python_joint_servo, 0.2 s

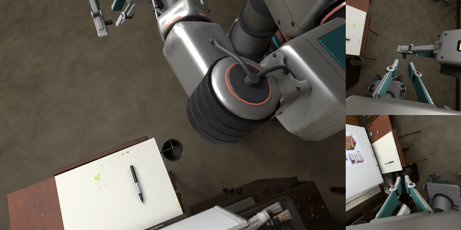R joints 65 37 -57 109 -117 86 45, 526 -44 1092, 10 66 -74, -5 -74 -67, 11. L joints 113 12 -96 113 -121 91 73, 467 -41 1135, 39 -15 -91, -9 -99 12, 32. Torso joints 362. Camera 490 405 1788, -8 -22 -97, -93 36 -1
right.servo_j([1.138, 0.641, -0.989, 1.911, -2.037, 1.500, 0.779])
right.gripper.move(0.011)
left.servo_j([1.979, 0.202, -1.677, 1.974, -2.113, 1.585, 1.272])
left.gripper.move(0.032)
torso.move(0.362)

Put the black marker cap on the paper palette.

right.servo_j([1.138, 0.641, -0.989, 1.910, -2.037, 1.500, 0.779])
right.gripper.move(0.000)
left.servo_j([1.960, 0.193, -1.694, 1.942, -2.125, 1.567, 1.259])
left.gripper.move(0.025)
